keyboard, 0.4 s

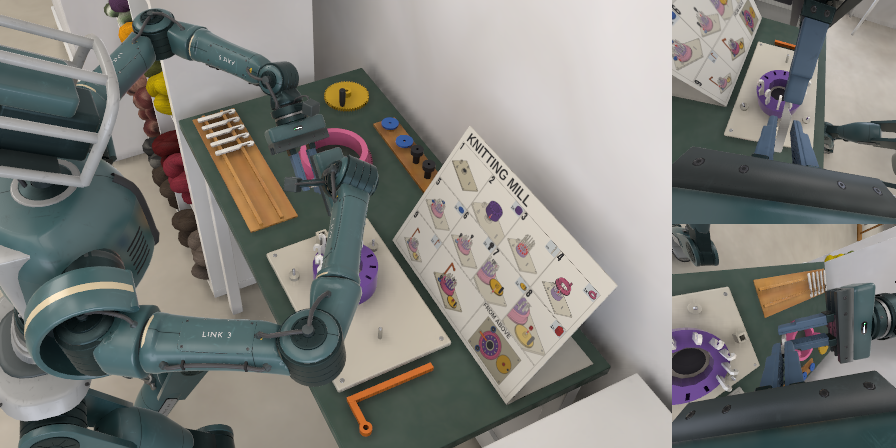R -34 937 940, -30 71 64, -30 -71 64, 4. L -49 967 975, 30 71 -64, -90 0 -43, 20. Base. Camera 1143, 0 74 67, 100 0 0

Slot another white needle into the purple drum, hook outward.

R> d9 r6 s3 k6 e13 j7 x4 L> a17 r12 w29 i1 q4 j2
